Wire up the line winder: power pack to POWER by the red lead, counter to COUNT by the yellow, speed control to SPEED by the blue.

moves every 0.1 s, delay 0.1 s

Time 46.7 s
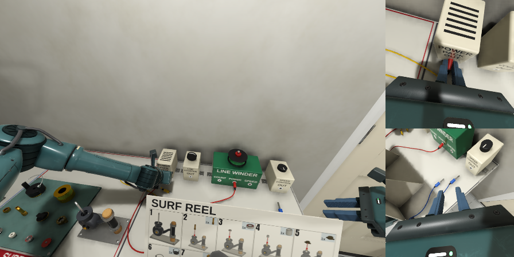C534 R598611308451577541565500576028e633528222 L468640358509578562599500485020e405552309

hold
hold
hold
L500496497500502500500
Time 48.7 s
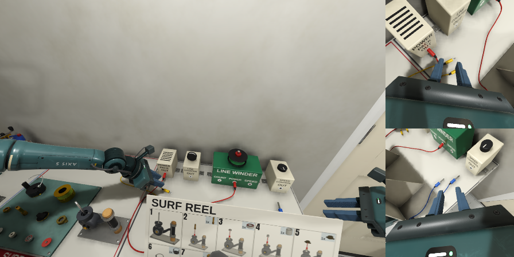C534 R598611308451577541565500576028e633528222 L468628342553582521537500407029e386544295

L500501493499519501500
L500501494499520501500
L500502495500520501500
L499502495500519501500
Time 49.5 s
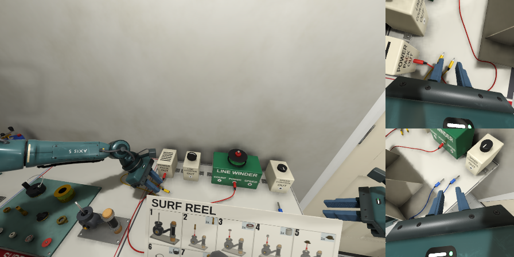C534 R598611308451577541565500576028e633528222 L467631337554584489480500402029e389550297

L497509495500516501500
L498508495500512500500
hold
hold
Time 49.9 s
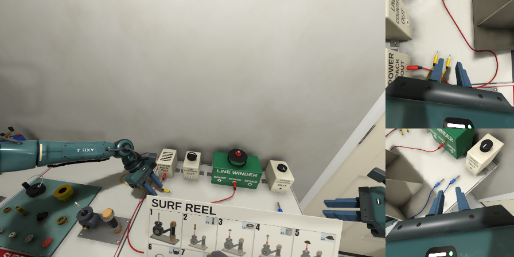C534 R598611308451577541565500576028e633528222 L466634335551584480463500407029e391552299

hold
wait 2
L501507500500501500500
L503514500500503500500
L504519499500503500500
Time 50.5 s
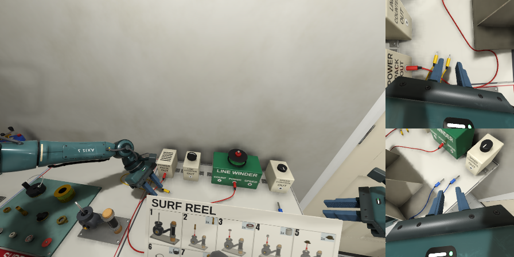C534 R598611308451577541565500576028e633528222 L466636335550584480462500407029e393554300

L503520499500503500500
L502518499
L501516500
L500514500e506504504
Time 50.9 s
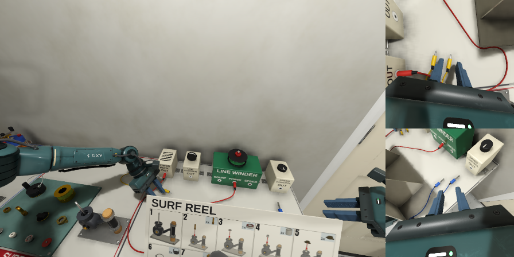C534 R598611308451577541565500576028e633528222 L468644335550584478459500409029e396558302

L500511500500500500500e505504503
L500505500e502503501
L500504500
hold
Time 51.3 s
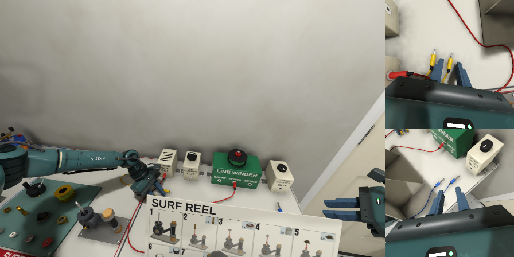C534 R598611308451577542565500576028e633528223 L467647335550584478459500409029e397559303

hold
hold
L500504500500500500470
hold
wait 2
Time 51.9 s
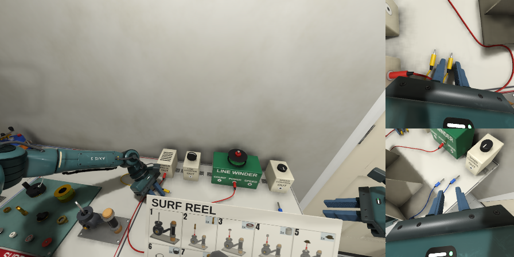C534 R598611308451577542565500576028e633528222 L467647335550584478459500409013e397559302

hold
hold
L501498499500499501500
L502486500500497501500
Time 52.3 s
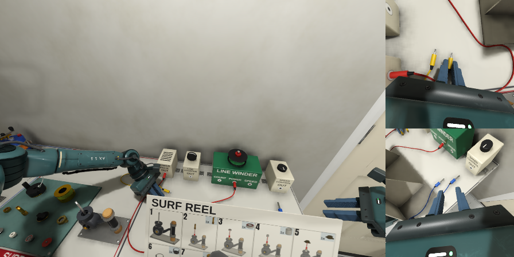C534 R598611308451577541565500576028e633528222 L467646335550584478459500409009e397559302

L507476502500492500500
L512474502500486500500
L518478503501482501500
L522483504501481501500
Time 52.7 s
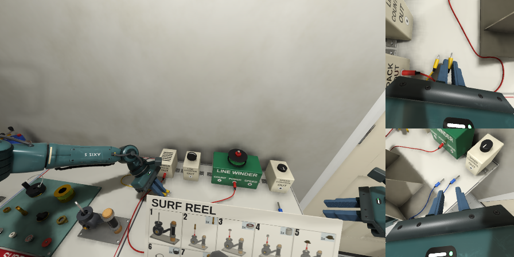C534 R598611308451577541565500576028e633528222 L473636336552584488477500403009e394552301

L524486504500482501500e506484507
L525489504500482500500e512484511
L527491505500481500500
L527493504500481500500
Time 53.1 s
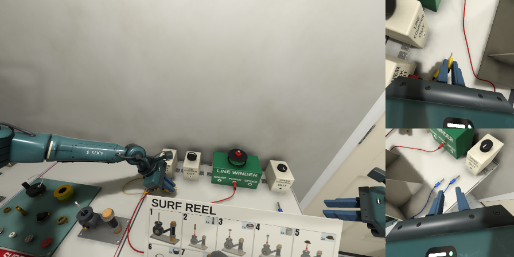C534 R598611308451577541565500576028e633528222 L484631338553585503505500400009e398545305

L526494504500481500500e518490513
L526495504501481500500e517498511
L526496504501481500500
L526497504500481499500
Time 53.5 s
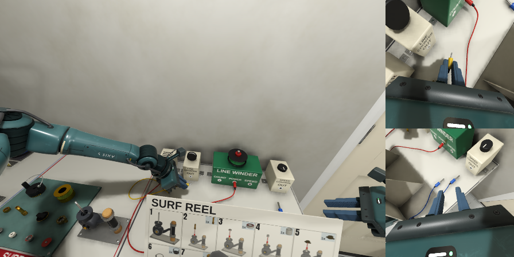C534 R598611308451577541565500576028e633527222 L495629339550585517532500405009e407543311

L527498504500480499500
L525500504501480499500
L525500504501480499500
L524501503501481499500
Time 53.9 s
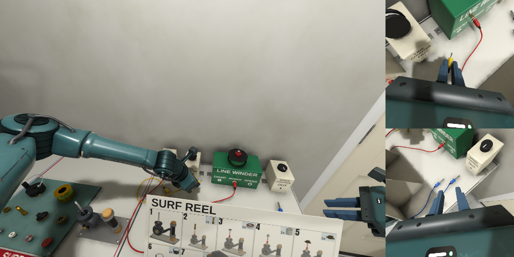C534 R598611308451577541565500576028e633527222 L507628340544585531558500418009e415550314

L523503502501481499500
L523504501501481499500
L522505501500481499500e533510506
L521506500500481499500e535508505
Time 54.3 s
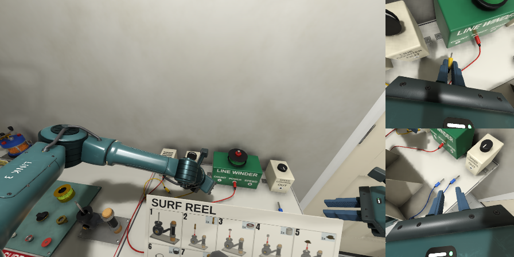C534 R598611308451577541565500576028e633528222 L517630341534584543578500438009e428558317

L520508500501481499500e533513502
L518509499501482499500e533514500
L516510499500482500500e532514498
L514512499500481500500
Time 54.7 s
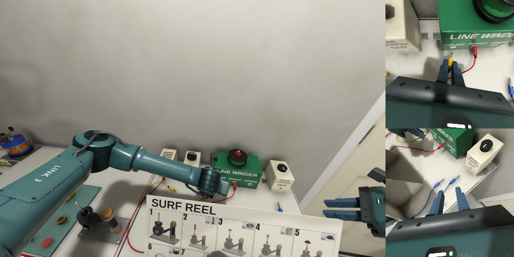C534 R598611308451577541565500576028e633528222 L525634341521584551593500462009e443563317

L511514500500482500500
L507515501500485500500
L503511501500489500500
L501505500
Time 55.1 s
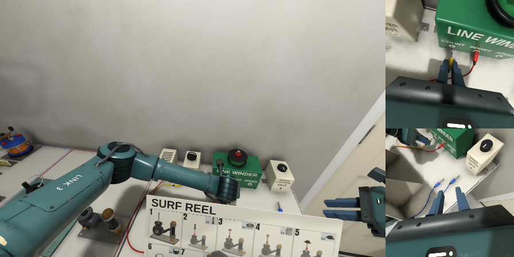C534 R598611308451577541565500576028e633528222 L528640341508584554599500484009e453570314

hold
hold
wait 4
L499500505
L499500510
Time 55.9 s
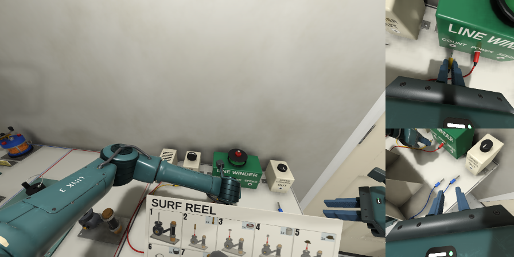C534 R598611308451577541565500576028e633528222 L529640341508584554599500485009e453570314

L500500511
L501500510
L502500508
L501500507
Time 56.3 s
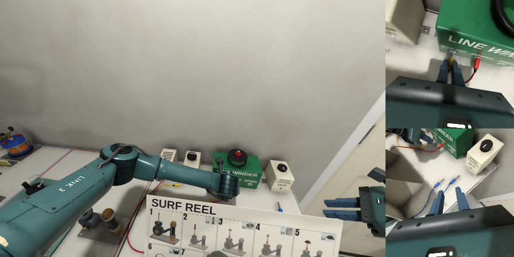C534 R598611308451577541565500576028e633528222 L529640346508584554599500485009e453569314

L501500507
L500500504
hold
hold
L501500510
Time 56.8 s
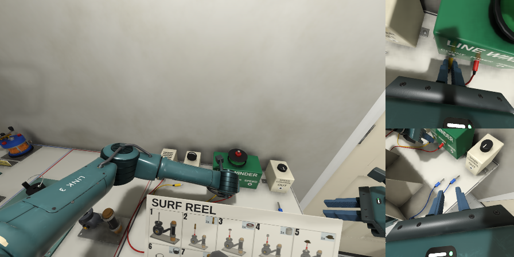C534 R598611308451577542565500576028e633528222 L529640347508584554599500485009e454569315

L502500516
L502500519
L502500524
L502499523503499499500
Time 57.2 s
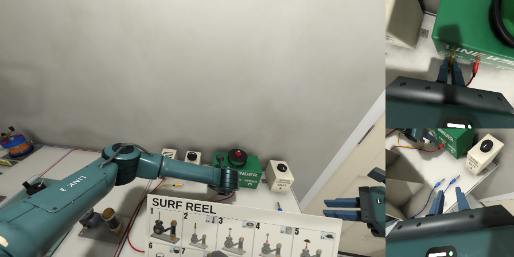C534 R598610308451577542565500576028e633528223 L530641350508585551599500485010e455569315

hold
hold
L500499510
L500499504
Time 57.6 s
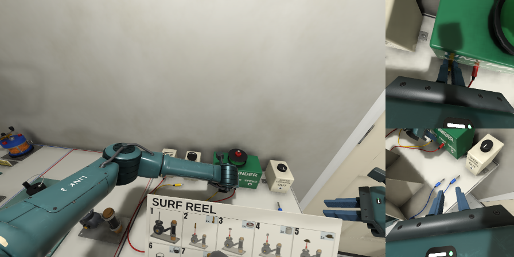C534 R598611308451577542565500576028e633528223 L530641351507586551599500485010e455569315

L499499501
L499499500
hold
L500499499
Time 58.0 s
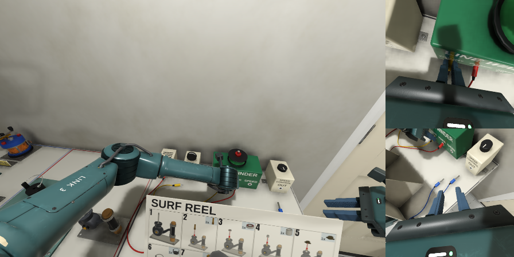C534 R598611308451577541565500576028e633528222 L529640350508584553599500485010e454569314

hold
hold
L499499499501500500521
hold
hold
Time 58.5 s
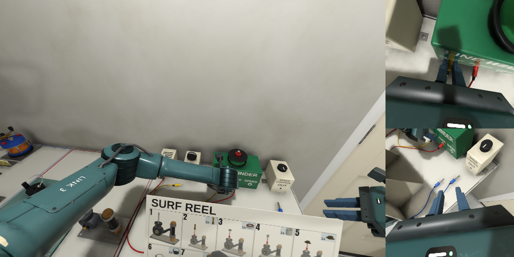C534 R598611308451577541565500576028e633528222 L529640350508584554599500485021e454569314

hold
hold
hold
L500496498500501500500
L498489496499504500500
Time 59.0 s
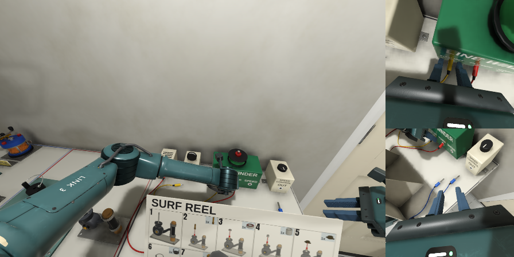C534 R598611308451577541565500576028e633528222 L529640349508584554599500485031e454569315

L491483493499508500500e482485507
L482480489500512500500
L475482489501515500500
L470487492501517500500
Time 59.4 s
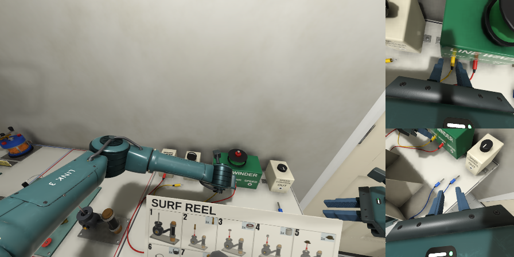C534 R598611308451577541565500576028e633528222 L524633345516584552596500471031e441563317

L468491497501518500500
L468494501502517499500
L467497503502517499500e454487491
L465498506502517499500e454484488
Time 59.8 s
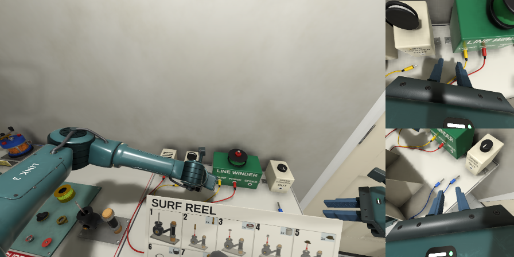C534 R598611308451577541565500576028e633528222 L511629344528582549587500450031e425558316

L463500508502517498500e456484485
L463501510503516498500e460486483
L462503510503516497500e463488481
L464505510503515496500e470485483
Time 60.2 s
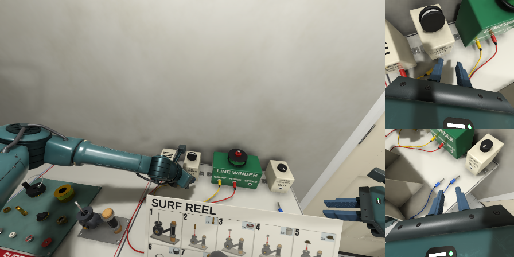C534 R598611308451577541565500576028e633528222 L494629348545579542569500427031e402551308

L470507508503513496500e481489488
L480509505502510497500e489498492
L490508502501506499500
L496504501
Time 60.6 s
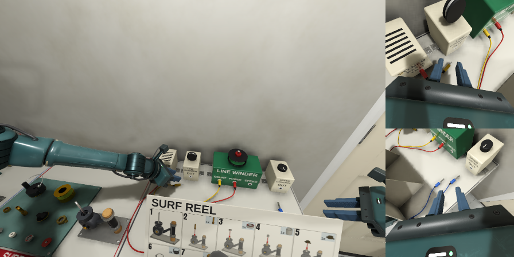C534 R598611308451577541565500576028e633528222 L482632351556575537555500417031e396548304

hold
L500500500500500500500
hold
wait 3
L501501499
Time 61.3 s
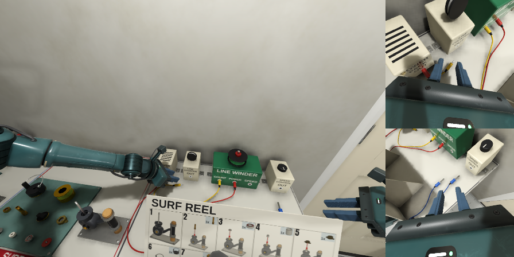C534 R598611308451577541565500576028e633528222 L482632351556574536554500416031e396548304

hold
hold
hold
L501507500
L503514500
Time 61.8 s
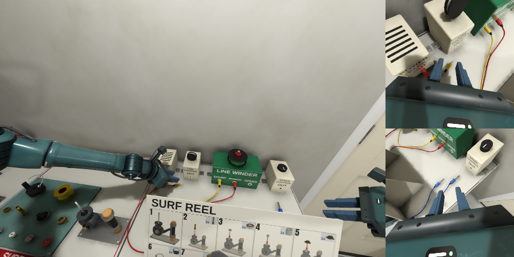C534 R598611308451577541565500576028e633528222 L482633351556574536554500416031e396548304

L504519500
L503521500
L502519500
L500516500
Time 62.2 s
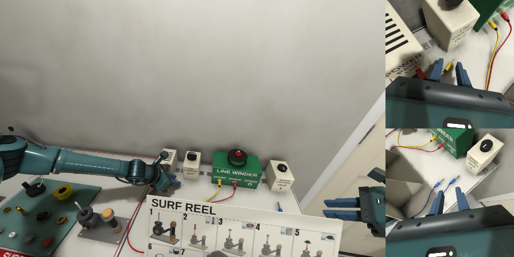C534 R598611308451577541565500576028e633528222 L483641351556575536554500416031e398556304

L500514500
L500511500500499500500
L500506500
hold
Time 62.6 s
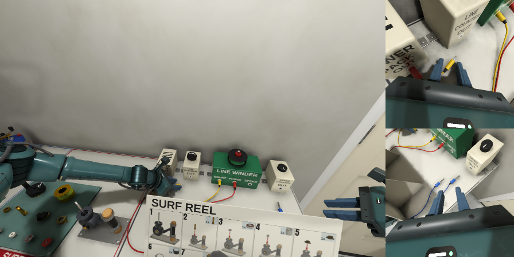C534 R598611308451577542565500576028e633528222 L484646351556574537555500416030e399560304

hold
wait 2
L500504500500500501469
hold
hold
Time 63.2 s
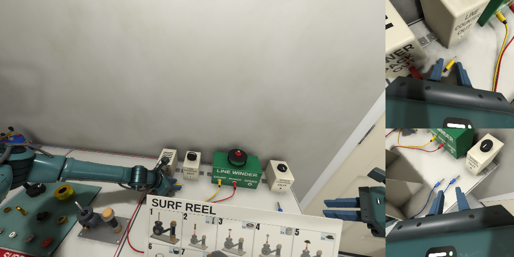C534 R598611308451577542565500576028e633528223 L484646350557574536554500416023e399560304

hold
hold
hold
L499498501500499501500
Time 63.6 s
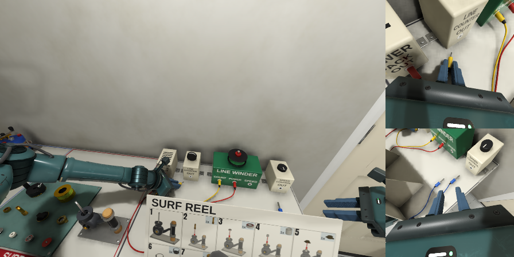C534 R598611308451577542565500576028e633528223 L484646351556574537555500416010e399560304

L500488500500498500500
L505477496500495500500e494494497
L512470490499490501500
L517471489498487502500
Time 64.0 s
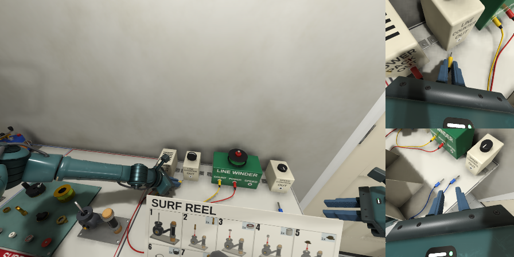C534 R598611308451577541565500576028e633528222 L485639349553575540559500420009e397559302

L518478490497485503500
L517487494497484503500
L515494497498483502500
L512501500499483501500
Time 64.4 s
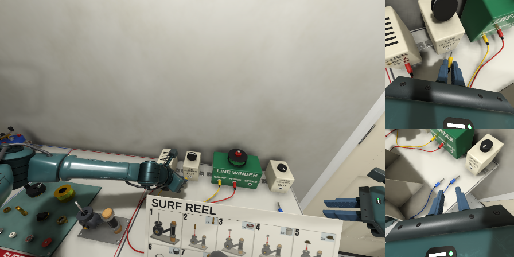C534 R598611308451577541565500576028e633528222 L493631346540579547576500435009e403563305

L509506502500483500500e521513508
L506510502500484500500
L504512501501484500500
L502513500503484499500
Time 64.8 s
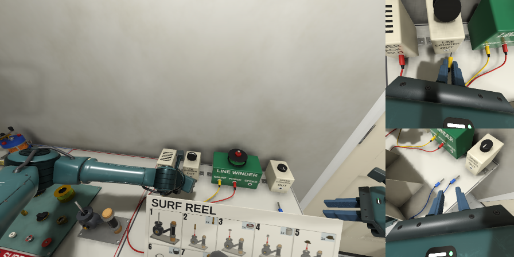C534 R598611308451577541565500576028e633528222 L496634346526579555590500457009e411570308

L501513499504484498500
L500511499504485499500e516513501
L499508498504487499500e518498508
L499504499503491499500e515490510
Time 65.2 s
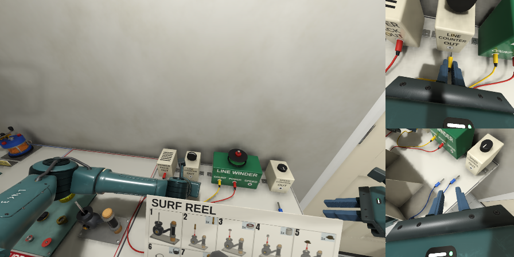C534 R598611308451577541565500576028e633528222 L497639346514576564598500479009e419574309

L499502500501495500500e508493506
hold
hold
hold
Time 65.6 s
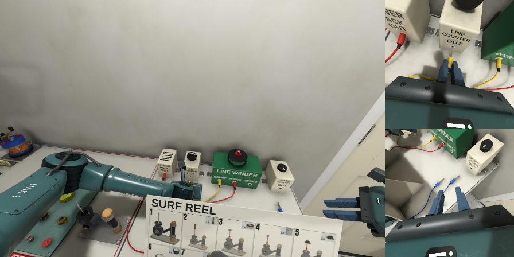C534 R598611308451577541565500576028e633528222 L496640346510575566599500486009e421573310

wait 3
L500499504
L501499508
L501499510
L501499509
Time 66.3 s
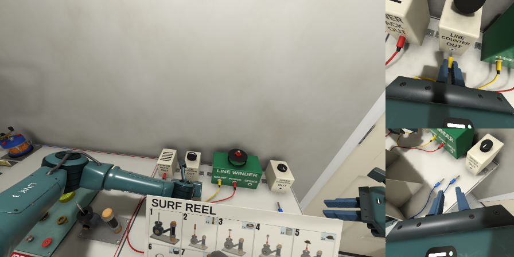C534 R598611308451577541565500576028e633528222 L497640349509575566599500486009e421572311

L502500507
L501500506
L500500504
L500500504
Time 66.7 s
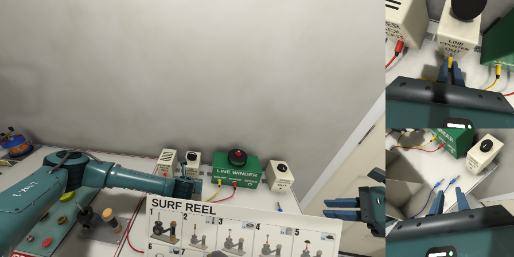C534 R598611308451577542565500576028e633528222 L497640351510575566599500485009e422572311

hold
hold
L501500509
L502500516
L502500518
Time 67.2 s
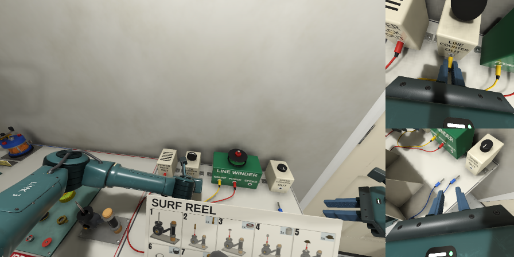C534 R598611308451577542565500576028e633528223 L497640352509575565599500485010e422572311

L503498522
L502498521
L502498516
L502498513504500499500
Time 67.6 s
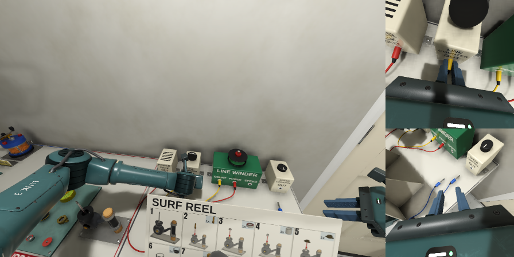C534 R598611308451577542565500576028e633528223 L498640355509577564599500485010e423571312

hold
L502498512
L501498508
L500498503
L500498500
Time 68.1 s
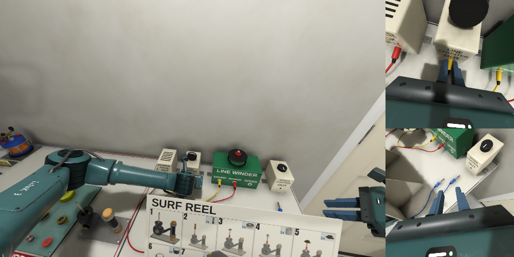C534 R598611308451577541565500576028e633528222 L497640354510576565599500485010e422572311

L500499499e500498501
hold
hold
hold
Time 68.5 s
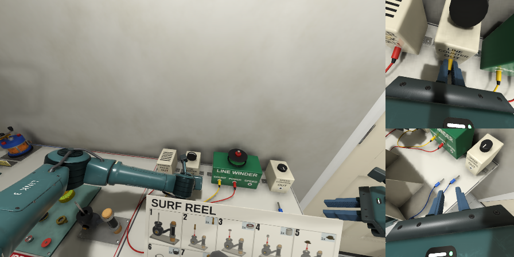C534 R598611308451577541565500576028e633528222 L497640354510575566599500485009e423571311

R500500500500500500506 L500499498501500500520
hold
hold
hold
hold
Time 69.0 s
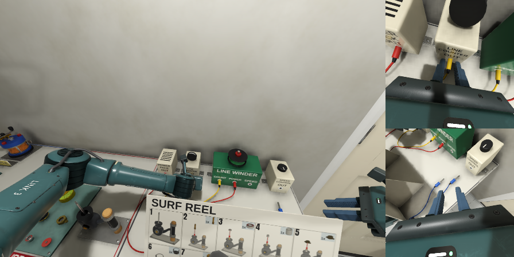C534 R598611308451577541565500576028e633528222 L497640354510574566599500485029e422571311

L500500500
R501503500502502502500 L501495499499502500500
R502507501504504505500 L504487496497505500500
R504511504506505507500 L506478491495510501500
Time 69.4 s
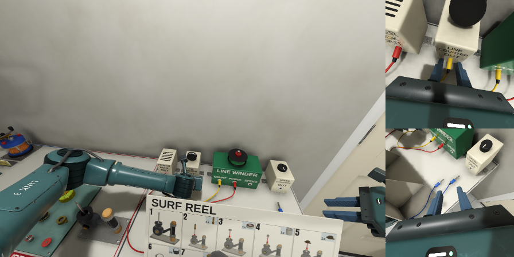C534 R598612308450575544566500575034e633531221 L498638353511575565599500483029e421569312

R505515506508504508500 L508471486495514502500
R502519509507503507500 L509466483495517502500
R499524515504503504500 L509465482495518501500e488473502
R494524517501503501500 L509467482496518501500e489471502
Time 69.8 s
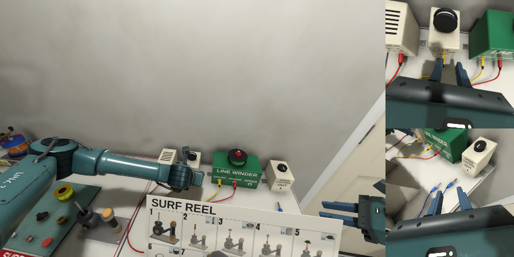C534 R599619311446565554570500571034e634547218 L501625347523580556592500461029e416559313

R489521515497505497500 L509467482498518501500
R487515512495508495500 L509467482498518501500
R486509509495510495500 L509467481498518501500
R488508506495511496500 L509469481498518501500
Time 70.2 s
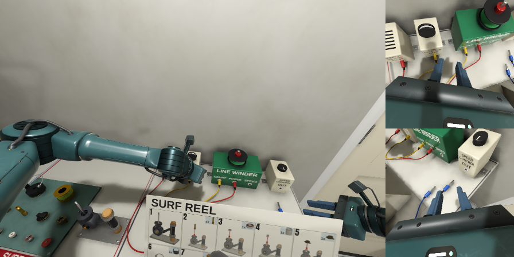C534 R594627317453569555576500565034e633558220 L505610339536582545578500438029e411548313

R489506503496512497500 L509471480497518500500e492478498
R490505502496512498500e501501502 L508472480496518499500e493478497
R490505501496511498500e498508504 L507474479495518499500
R490505501497512498500 L507476479494517499500
